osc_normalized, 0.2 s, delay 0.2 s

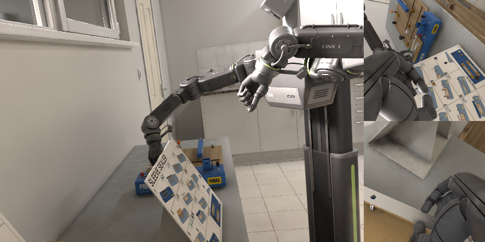R 546 -232 99, -25 10 -96, 50 87 -4, 7, tips 14 24 91, 16 50 92, 5 38 55, -8 35 49, -18 34 45. L 471 269 367, 57 -2 -82, 34 92 21, 0, tips 15 -31 91, 16 -48 92, 6 -37 62, -8 -34 56, -18 -33 50. Base. Camera 1009 1031 535, -40 -90 -18, -90 42 -13

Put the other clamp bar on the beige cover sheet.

[-0.002, -0.003, 0.002, 0.000, 0.000, 0.000, 0.92, 0.000, 0.000, 0.000, 0.000, 0.000, 0.000, 0.000, -0.006, 0.013, 0.000, -0.007, 0.007, 0.000, 0.000, 0.000, 0.000, 0.000, 0.000, 0.000, 0.000, 0.000, 1.00, 0.000, 0.000, 0.000, 0.000, 0.000, 0.000, 0.000, 0.000, 0.000, 0.000, 0.000, 0.000, 0.000, 0.000, 0.000, 0.000, 0.000, 0.000]
